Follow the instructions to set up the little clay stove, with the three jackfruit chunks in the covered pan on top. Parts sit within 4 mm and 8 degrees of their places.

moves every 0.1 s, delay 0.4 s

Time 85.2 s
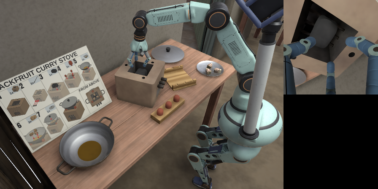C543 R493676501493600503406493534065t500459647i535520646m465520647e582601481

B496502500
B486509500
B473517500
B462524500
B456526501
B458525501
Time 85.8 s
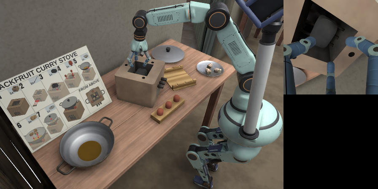C543 R494676501493600502406493534065t500459647i535520646m465520647e583601479

B466521500
B479513500
hold
hold
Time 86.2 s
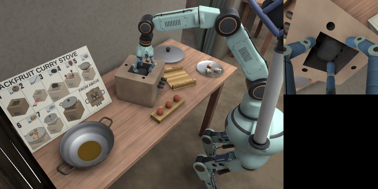C543 R502676485493600503406493533065t500459647i535520646m465520647e590601465

hold
hold
hold
hold
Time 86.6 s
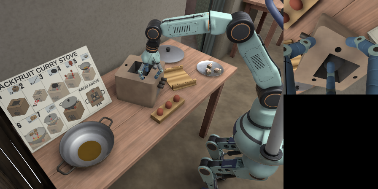C543 R508675474493600503406492533065t500459647i535520646m465520647e596601454

hold
R507497499499503502500t500505500i496498500m504498500
R516494498498505503500
R527495499497507504500t500505500i496498500m504497500
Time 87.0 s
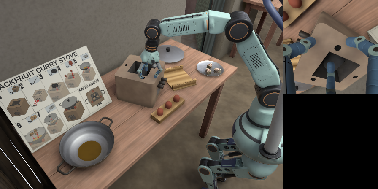C543 R508676475493600503406493533065t500459647i535520646m465520647e596601455

R534499499496508505500t500505500i496498500m504497500
R538505499496509505500t500504500i496498500m504497500
R540511499496509505500t500501500i500499500m501500500
R539518500496510506500t500504499i495497499m506497499
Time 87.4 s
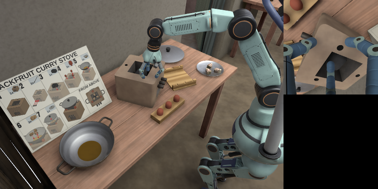C543 R512674474490599501408490538058t500464647i532519646m468519647e604595455

R537525501495511506500t500501500i498499500m501500500
R536531501495511506500t500505499i494497499m506496498
R536535502495511506500t500499501i500500501m499501501
R536535503495511506500
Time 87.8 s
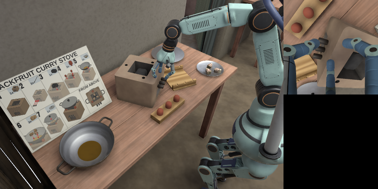C543 R529678474481598497415485551051t500467647i529517646m471516647e621587452

R535534503496510506500m498502501
R529529502497509505500t500499500
R520523501497507504500
R510516500498505502500
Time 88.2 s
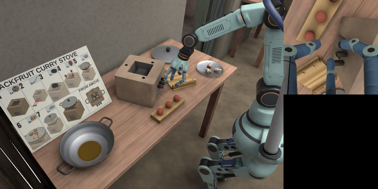C543 R542690474472596494425482564043t500470646i525515646m475514646e629584450

R502511500499503501500
R499506500
hold
hold
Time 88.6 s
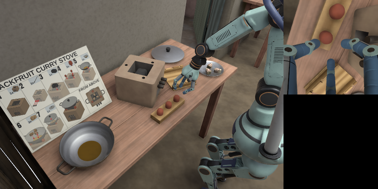C543 R555703475463592492437481575047t500468647i527516647m473516647e632583450

hold
R496510498
R493520496
R492522497
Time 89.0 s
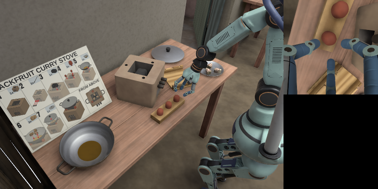C543 R555705475462592493438481576047t500468647i527516647m473516647e631584451

R494518497
R495515498
R496512499
R497507500
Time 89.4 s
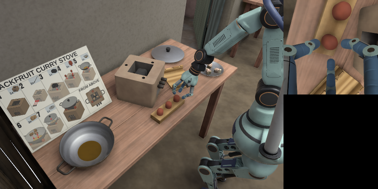C543 R553712474462592493438481576047t500468647i527516647m473516647e625586454

hold
hold
Rt500505500i495497500m504497500
hold
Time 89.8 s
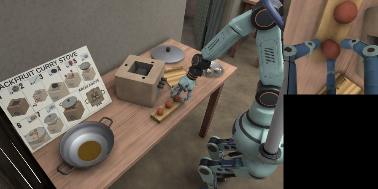C543 R551717473462592493438481576047t500468647i527516647m473516647e620588456

Rt500505500m504497500
Rt500505500i495497500m505497500
Rt500505500i495497500m505497500
Rt500505500i495497500m505497500
Rt500503499i496497498m504498498
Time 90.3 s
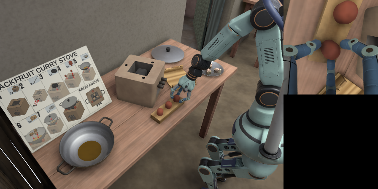C543 R551717473462592493438481576039t500472647i523514647m476514647e620588456

Rt500506497i491495495m509495496
Rt500510495i486492492m513492493
hold
Ri488493494
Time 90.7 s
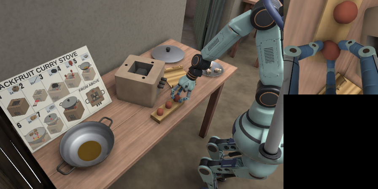C543 R551717473462592493438480576034t500475647i521512648m478513648e620588456

hold
hold
R500487500
R499473500
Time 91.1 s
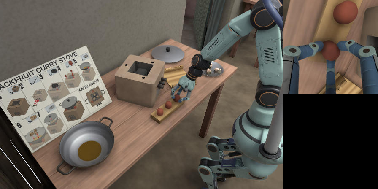C543 R551717473462592493438481576032t500476646i520511646m479512647e620588456

R497465500500502500500
R494463503500504500500
R487458507500505500500
R480454510499505500500
R476453512499506500500
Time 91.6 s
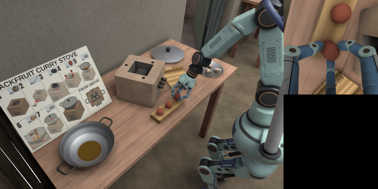C543 R550709473462592493439480577032t500476646i520511646m479512647e627585452

R474454514500506500500
R470455515500506500500
R467459516500507500500
R461467518500507500500
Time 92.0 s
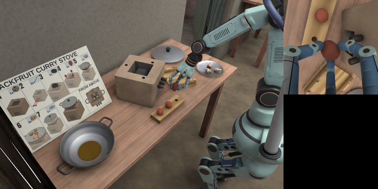C543 R544691477461592495445481581032t500476646i520511646m479512646e633583449

R456475520500507500500
R453486522499507500500
R451495522500507500500
R450501522500506501500
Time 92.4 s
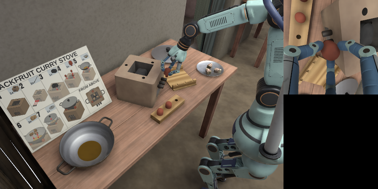C543 R532674483462592499452481586032t500476646i520511646m479512647e630584450

R450504522500506501500
R453504521500505501500
R457503519501505501500
R462502516501504501500
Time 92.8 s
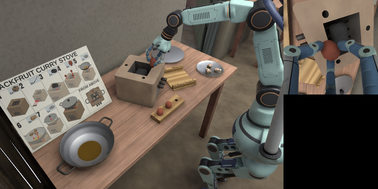C543 R509666494463593503462482591032t500476646i520511646m479512646e609594459

R466502514500504501500
R473502512500504501500
R479502510501503501500i488494495
R486505506501502501500
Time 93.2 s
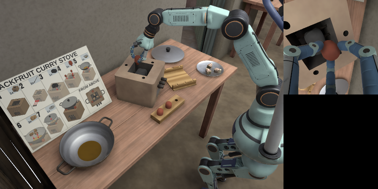C543 R490668502464593506470482594032t500476646i520511646m479512647e591609466

R492508504500502500500
R497506502
hold
hold
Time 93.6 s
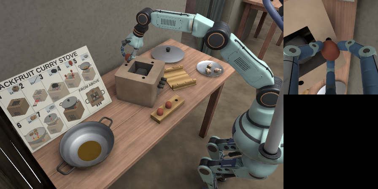C543 R479669507464593508475482595032t500476646i520511646m479512647e581621469

hold
R500501500
R500503500
R500504500
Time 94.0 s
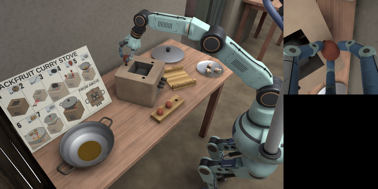C543 R478671508464593509476482595032t500476646i520512646m479512647e580623469

R500505500
R500505500
R500505500
R500504500
